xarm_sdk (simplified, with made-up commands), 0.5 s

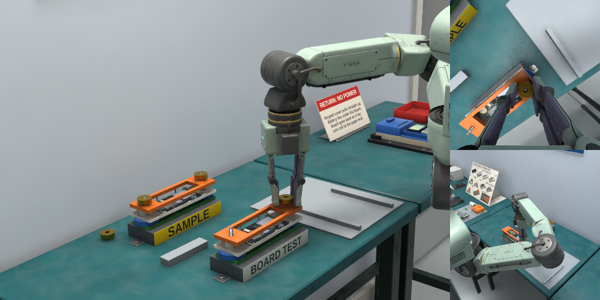R 563 56 99, 0 0 -100, -61 -80 0, 27. Base. Camera -220 976 616, 68 -66 -33, -71 -71 -4
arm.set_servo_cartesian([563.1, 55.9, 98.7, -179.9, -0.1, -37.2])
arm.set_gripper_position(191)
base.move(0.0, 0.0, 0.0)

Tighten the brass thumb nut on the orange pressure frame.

arm.set_servo_cartesian([562.6, 54.9, 99.4, -179.8, 0.0, -81.9])
arm.set_gripper_position(263)
